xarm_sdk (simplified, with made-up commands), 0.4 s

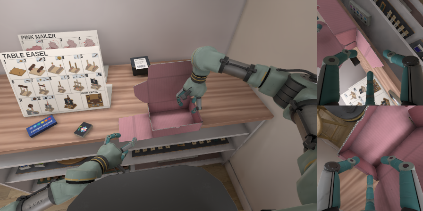R 534 -215 888, -1 6 -100, 98 22 1, 58, tips 0 -37 146, 32 19 147, -32 18 147. L 417 86 822, 71 -43 -55, -54 15 -83, 70, tips 0 43 147, 37 -21 146, -38 -22 147. Base. Head -8 49. Camera 103 -11 1404, 65 -9 -75, -14 -99 0
right.set_servo_cartesian([533.7, -215.5, 887.7, 179.7, -3.7, 102.7])
right.set_gripper_position(347)
right.move_thumb(0.0, -36.7, 146.5)
right.move_index(32.3, 18.6, 146.5)
right.move_middle(-32.2, 18.1, 146.9)
left.set_servo_cartesian([417.0, 85.7, 821.7, -123.7, -7.3, -116.5])
left.set_gripper_position(420)
left.move_thumb(0.0, 42.9, 146.9)
left.move_index(37.2, -21.2, 146.4)
left.move_middle(-37.7, -21.6, 146.6)
base.move(0.0, 0.0, 0.0)
head.move(-8.0, 48.6)

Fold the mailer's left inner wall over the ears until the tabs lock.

right.set_servo_cartesian([537.2, -197.2, 884.3, 179.5, -0.7, 120.9])
right.set_gripper_position(349)
right.move_thumb(0.0, -36.8, 146.5)
right.move_index(32.6, 19.1, 146.5)
right.move_middle(-33.3, 19.0, 146.2)
left.set_servo_cartesian([416.9, 85.4, 821.9, -123.7, -7.3, -116.5])
left.set_gripper_position(418)
left.move_thumb(0.0, 43.0, 147.2)
left.move_index(37.1, -21.4, 146.1)
left.move_middle(-37.2, -21.3, 146.4)
